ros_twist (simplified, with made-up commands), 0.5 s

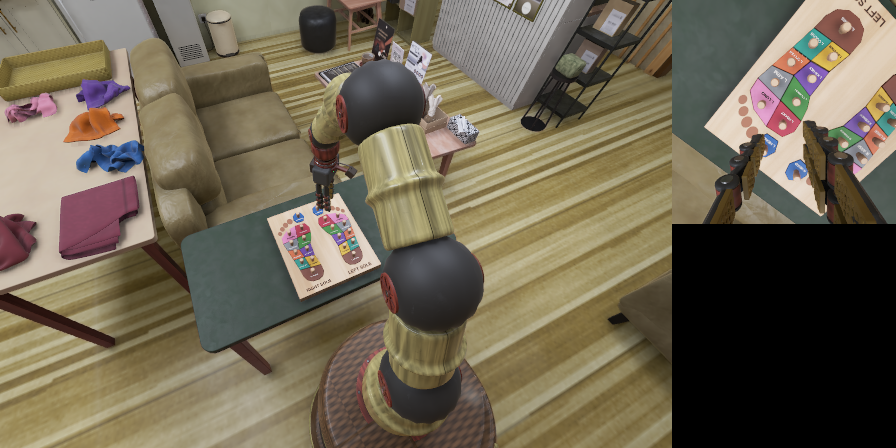R 609 -144 168, 1 -1 -100, -62 78 -1, 42. Base. Camera 40 154 967, 49 -28 -83, -50 -87 0

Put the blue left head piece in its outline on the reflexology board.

twist: {linear: {x: -0.055, y: -0.005, z: 0.061}, angular: {x: 0.00, y: 0.00, z: 0.00}}
gripper: {position: 0.108}
cmd_vel: {linear: {x: 0.000, y: 0.000}, angular: {z: 0.000}}
